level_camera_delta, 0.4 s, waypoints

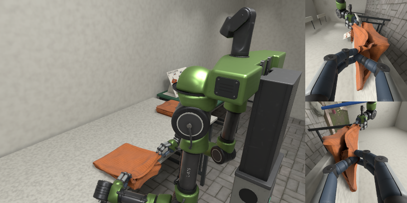R 68 803 1174, -76 11 -64, -9 -99 -7, 0, tips 0 -4 141, 12 4 144, -12 6 144. L -102 802 945, 39 11 91, -4 99 -10, 0, tips 0 4 141, 12 -4 143, -12 -6 144. Base. Camera 1670, 1 36 93, 100 -3 0

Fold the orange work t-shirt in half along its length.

R500503499503501497500t500522486i500481489m500480489 L500503500497498502500t500479487i500517491m500518490 B500500500
